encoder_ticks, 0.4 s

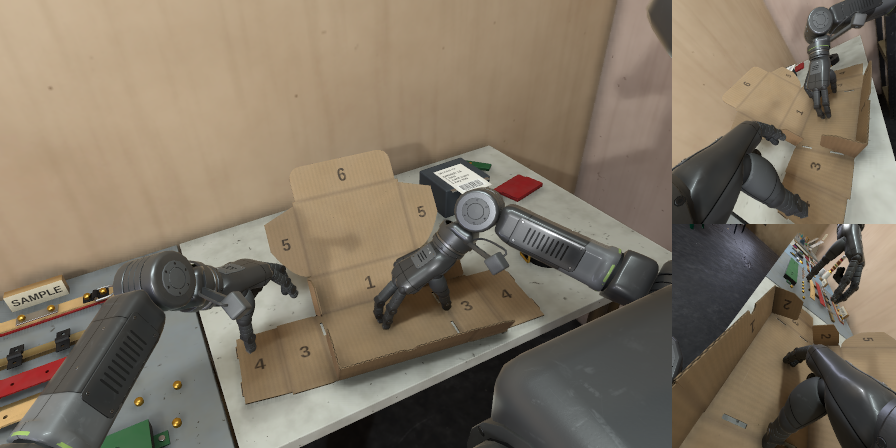R joints 38 20 -36 83 64 -75 -48, 487 -63 14, 3 4 -100, 19 98 4, 96, tips 10 -13 121, 24 103 124, 6 107 125, -10 40 66, -21 39 60. L joints 54 52 -55 95 89 -53 -23, 506 185 116, 3 -19 -98, -59 79 -17, 93, tips 15 7 124, 24 -100 125, 6 -102 125, -10 -40 66, -21 -39 60. Torso joints 311. Base. Camera -41 252 658, 77 -27 -58, -40 -91 -10
2484,2273,1639,2992,2781,1189,1497,96,10,-13,121,24,103,124,6,107,125,-10,40,66,-21,39,60,2659,2639,1421,3134,3065,1450,1789,93,15,7,124,24,-100,125,6,-102,125,-10,-40,66,-21,-39,60,311,0,0,2048

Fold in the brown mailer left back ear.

2511,2297,1658,3077,2762,1133,1631,71,15,5,124,24,88,126,6,88,125,-10,40,66,-21,39,60,2715,2582,1409,3069,3121,1326,1626,73,15,-1,124,24,-92,126,6,-93,125,-10,-40,65,-21,-38,60,311,0,0,2048
